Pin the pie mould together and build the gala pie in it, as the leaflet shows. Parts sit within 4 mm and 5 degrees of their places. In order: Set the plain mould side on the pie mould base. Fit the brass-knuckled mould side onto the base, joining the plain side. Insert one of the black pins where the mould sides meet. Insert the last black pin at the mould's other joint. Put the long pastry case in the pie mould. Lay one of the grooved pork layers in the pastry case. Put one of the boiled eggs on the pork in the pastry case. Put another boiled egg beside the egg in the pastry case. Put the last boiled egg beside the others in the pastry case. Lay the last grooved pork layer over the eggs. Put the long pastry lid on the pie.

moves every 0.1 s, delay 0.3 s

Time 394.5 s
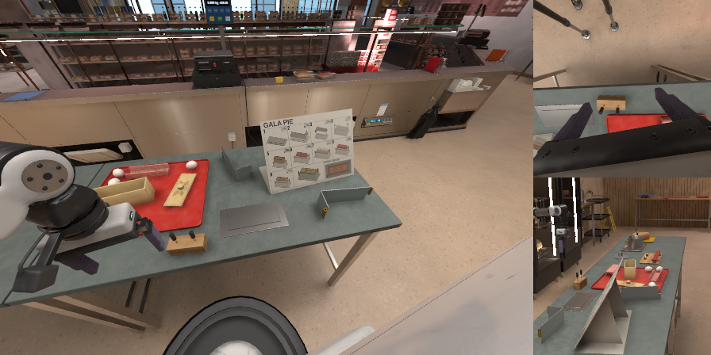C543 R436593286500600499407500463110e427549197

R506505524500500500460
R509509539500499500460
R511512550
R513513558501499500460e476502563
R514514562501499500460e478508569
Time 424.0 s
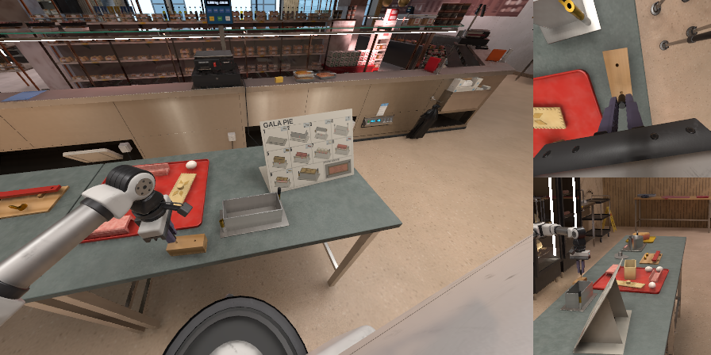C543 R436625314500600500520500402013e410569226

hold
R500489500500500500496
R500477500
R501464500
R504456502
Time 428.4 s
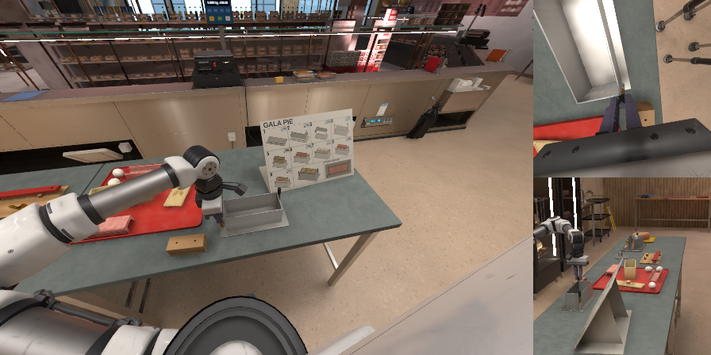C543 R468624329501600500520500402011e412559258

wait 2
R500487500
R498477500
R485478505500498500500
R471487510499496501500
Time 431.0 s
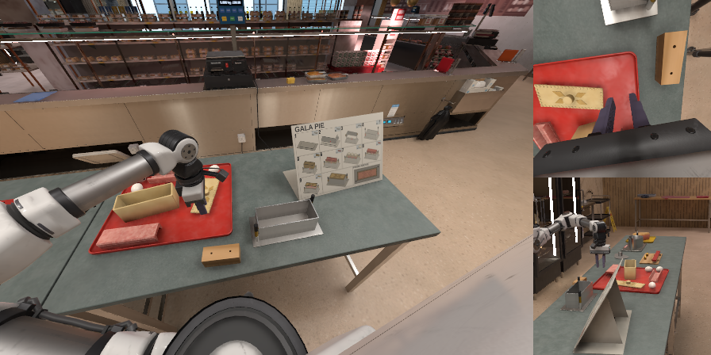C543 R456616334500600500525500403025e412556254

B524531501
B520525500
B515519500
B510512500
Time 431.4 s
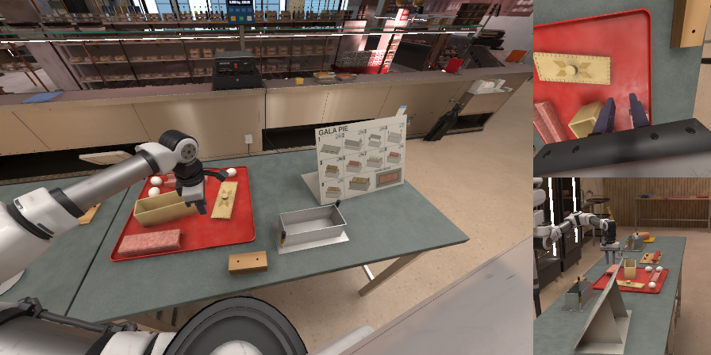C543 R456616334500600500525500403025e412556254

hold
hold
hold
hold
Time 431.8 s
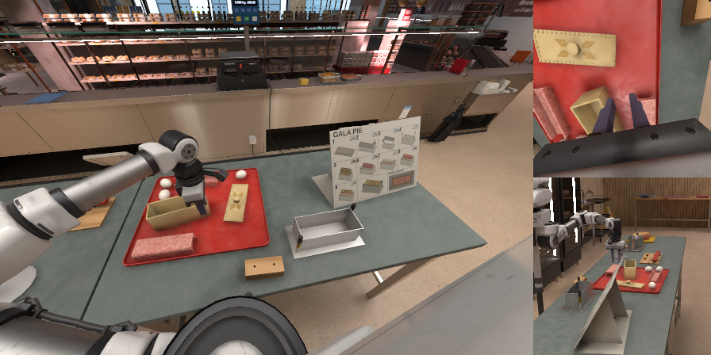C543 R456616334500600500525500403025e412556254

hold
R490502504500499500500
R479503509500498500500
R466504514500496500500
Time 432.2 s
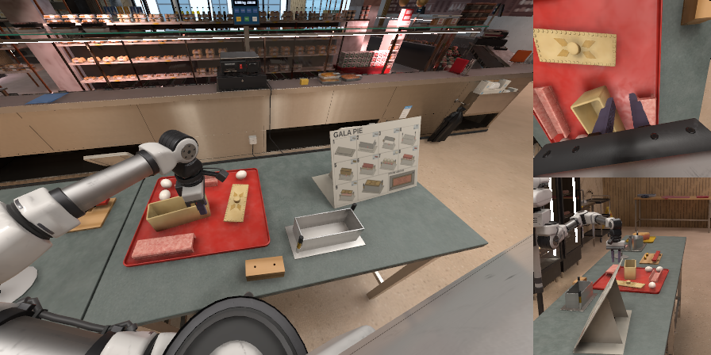C543 R456616334500600500525500403025e412556254

R458505518500495500500
R454506519500495500500
R456506519501495500500
R465505515501496500500
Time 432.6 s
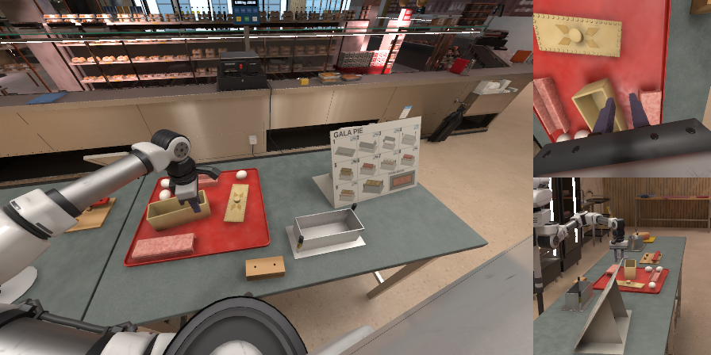C543 R448617337500600500528500404025e411558254

R475504511501497500500
R487502506
R495500502500499501500
hold
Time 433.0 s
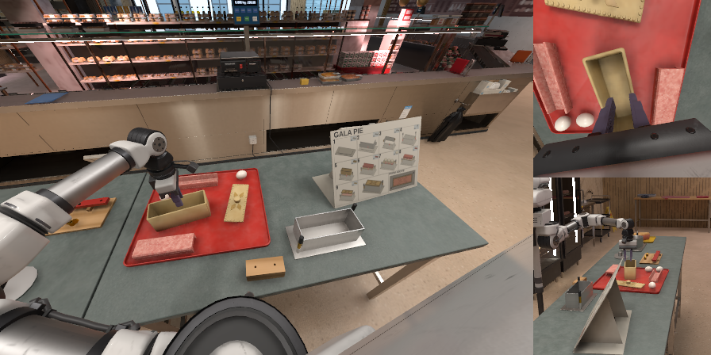C543 R431620344500600500534500406025e411561256

hold
hold
hold
R501507500
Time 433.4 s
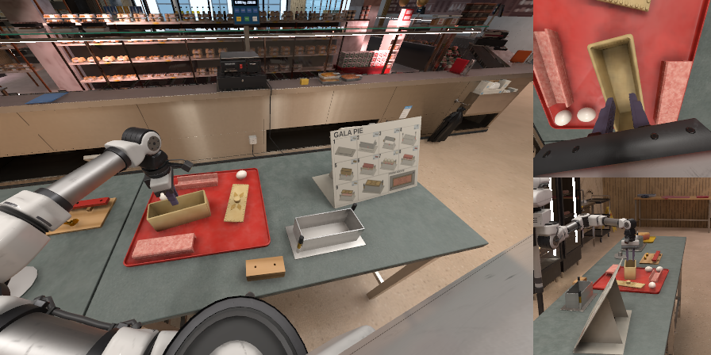C543 R428620346500600500536500407025e411561256

R501514500
R501518499500501500500
R500517499
R500516500
R500514500500500500516
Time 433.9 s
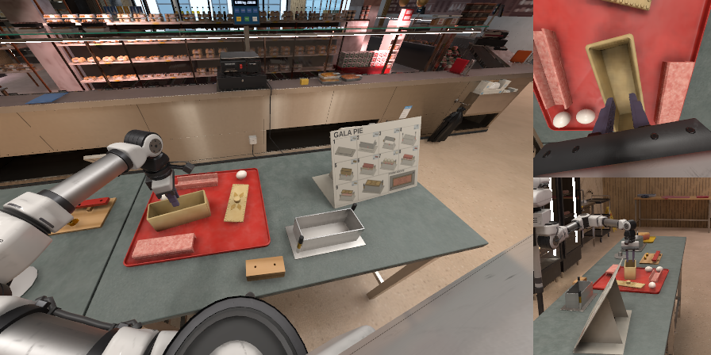C543 R428623346500600500536500407025e411562256

R500509500
R500503500
hold
hold
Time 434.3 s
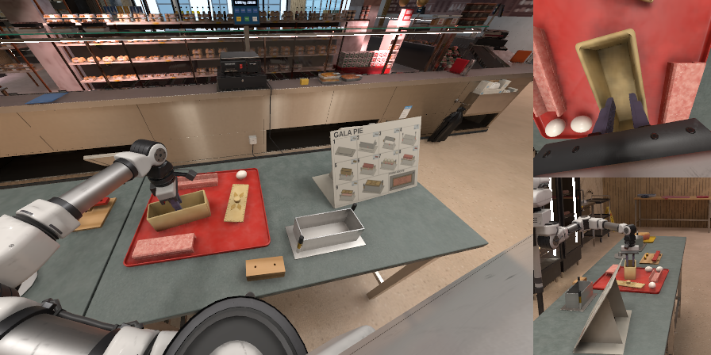C543 R428629345500600500535500406025e410565256

hold
hold
hold
R504489499
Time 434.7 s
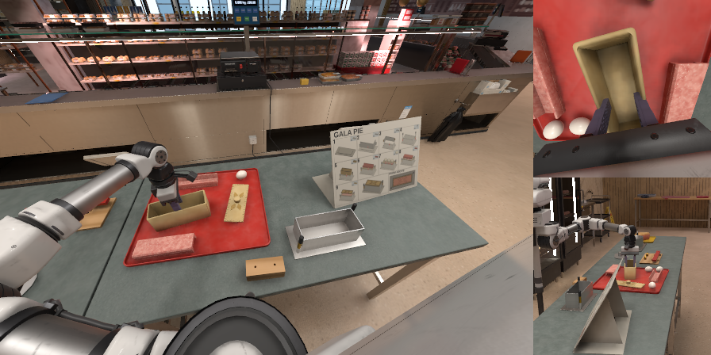C543 R428630345500600500535500406040e410566257

R511479498
R526473496501501500500
R541475494
R553479493500502500500
R559484492500503500500
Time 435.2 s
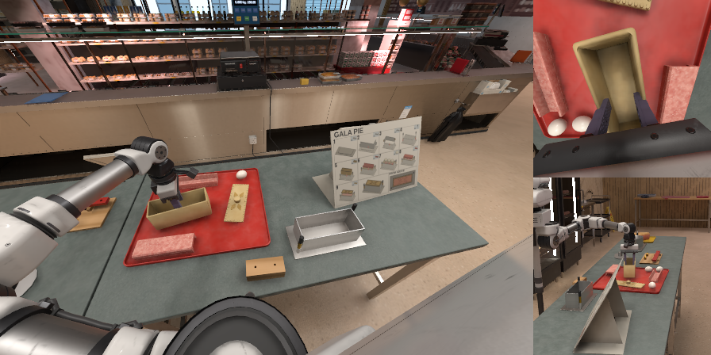C543 R431625345500600500535500406040e410564256

R562488491
R563489490500502499500
R563489490499503499500
R563489491
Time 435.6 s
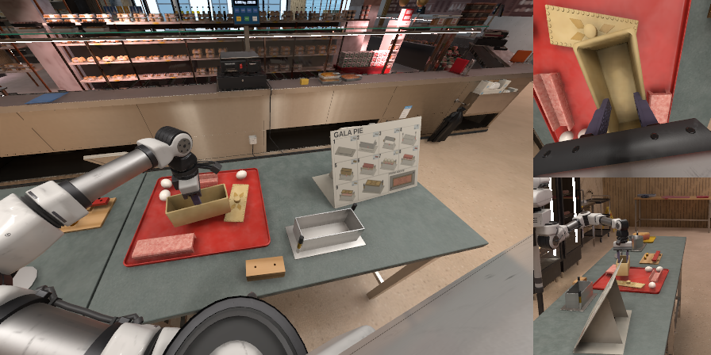C543 R452618342500600501532501405040e412558259

R564490491500502500500
R564489491500503500500
R563489490500503500500
R563489490500503499500e521503544
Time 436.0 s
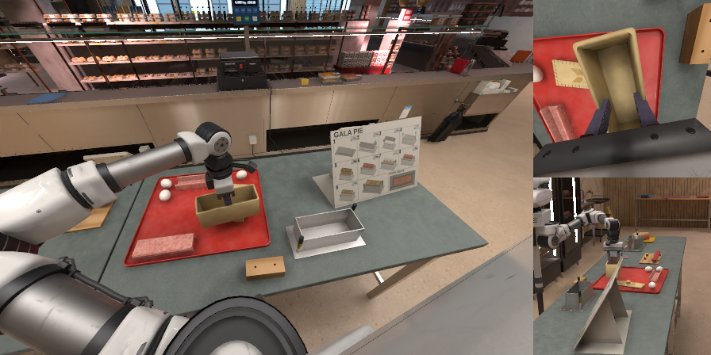C543 R478614337500600500530500404040e416553269

R563489491e525506547
R563490491500502499500e532498546
R562489490500503500500e538493545
R563489490500503500500e542502547
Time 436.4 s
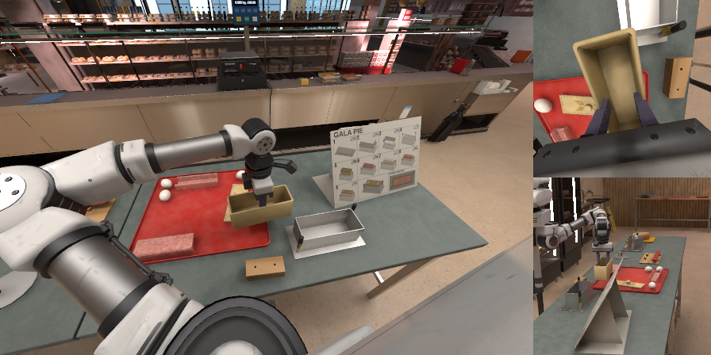C543 R504609333500600500526500403040e424548285

R562489490500502499500e546500543
R562489491500502499500e550493537
R558490491500502500500e550498534
R551493492500502500500e546508531
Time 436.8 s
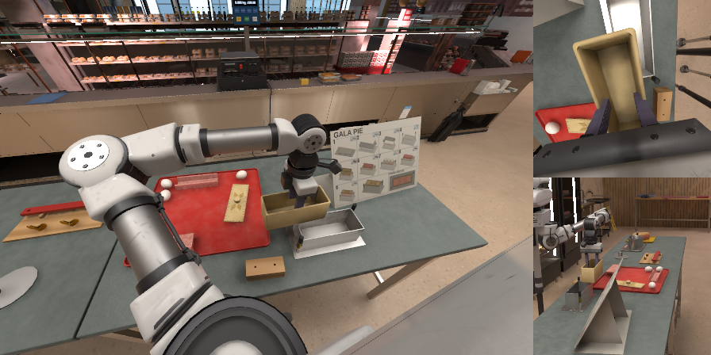C543 R530605330500600500523500403040e439548305

R537501494500502499500e534510521
R523507497
R510507498
hold
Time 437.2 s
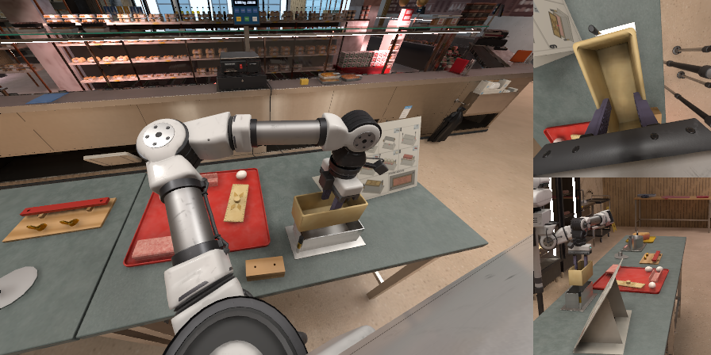C543 R552603326500600500520500402040e460549319

R500499500
hold
R500499500
R498502500500501500500
R497506501499501501500
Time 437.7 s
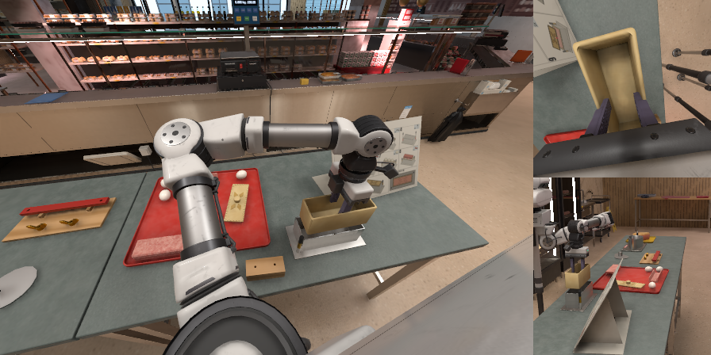C543 R556605325500600500519500402040e465550322

R497510501
R499512501
R500512500
R500511499
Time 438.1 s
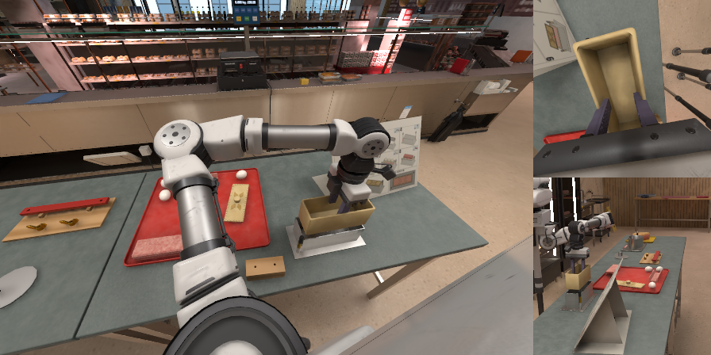C543 R555607325500600500519500402040e465550322

R500512499
R500514500
R500518500
R500521500
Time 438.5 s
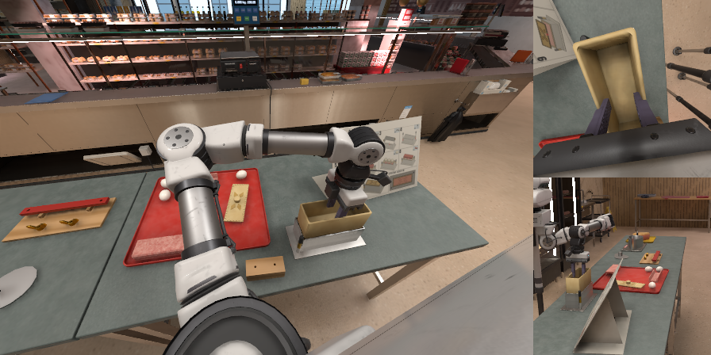C543 R555612325500600500518500402040e465553323

R500523500
R500522500
R500519500
R500515500
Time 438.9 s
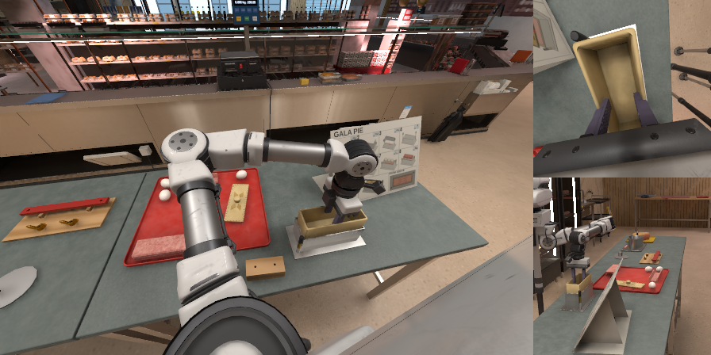C543 R555620325500600500519500402040e465556324

R500510500
R500506500
hold
R500500499
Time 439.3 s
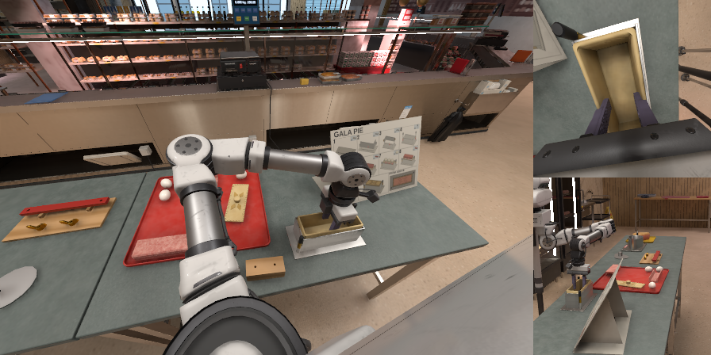C543 R555628325500600499518500402040e465560325

R500499500500500500496
hold
R500499500500500500496
hold
R500500500500500500496
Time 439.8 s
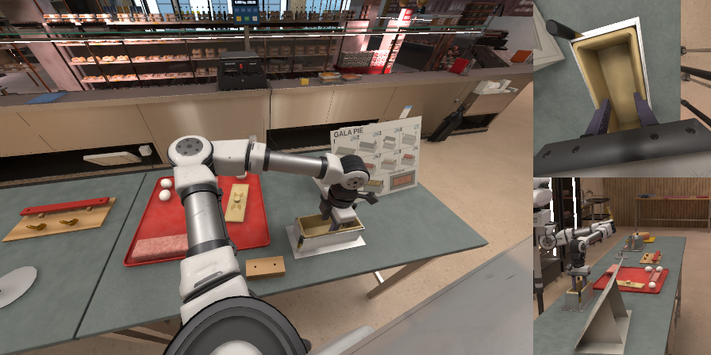C543 R555629325500600500518500402040e465561325

hold
R500500500500500500496
hold
R500500500500500500496
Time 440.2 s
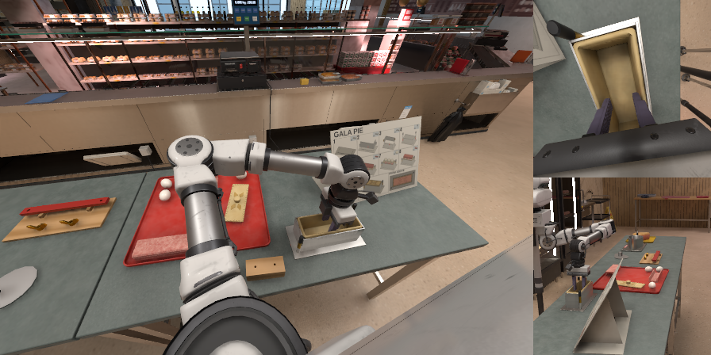C543 R555629325500600500518500402036e465561325

hold
hold
hold
R500487500
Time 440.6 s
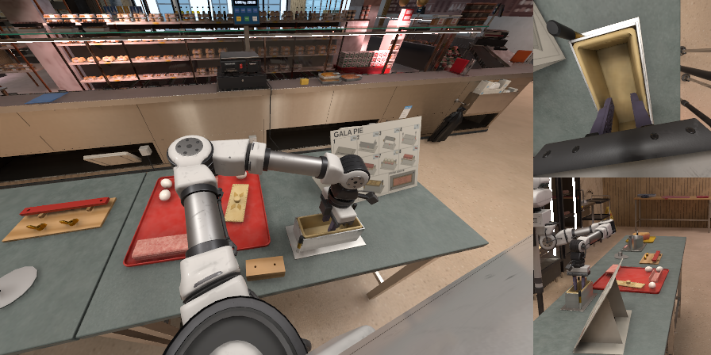C543 R555629325500600500518500402030e465561325

R499473500
R497458501
R492452503500500500496
R478455510
R462465518500500500496e467494481
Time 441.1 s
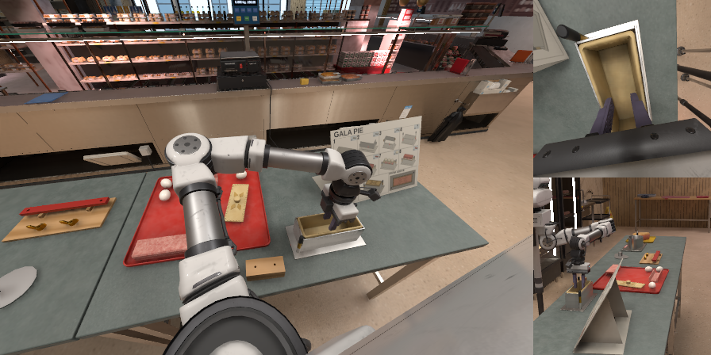C543 R555624326500600500518500402030e465558325

R450481525
R445494528500501500496
R443504528
R443508528500501501496
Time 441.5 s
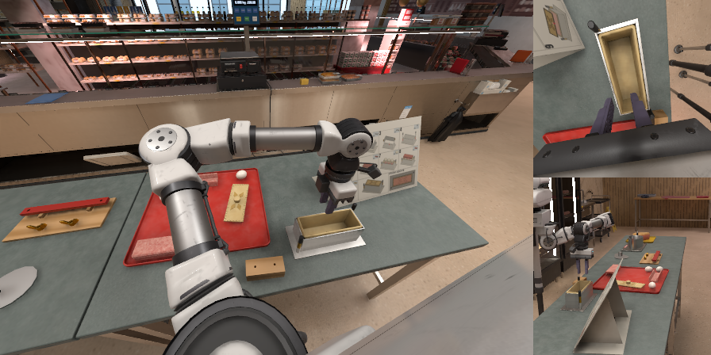C543 R547606330500600500518500402026e457552319

R444512528500500501496
R445514528
R445515527500500500496
R444515527
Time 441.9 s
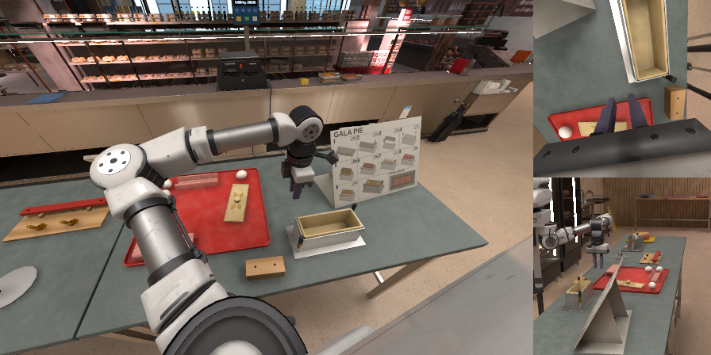C543 R524606341500600500517500401022e440557309

R444515527500501501496
R445515527
R445515527
R444514527501500500500
